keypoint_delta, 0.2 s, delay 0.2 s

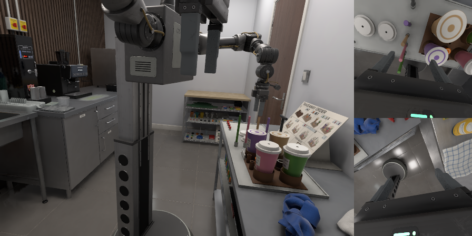R 40 2 321, 0 100 0, -40 0 -92, 110. L 448 225 1014, 0 100 0, -15 0 -99, 92. Base. Camera 463, 1 27 96, 100 -5 0

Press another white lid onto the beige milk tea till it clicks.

R500500500499500499499500499 L521513603501500500500499500 B500500500
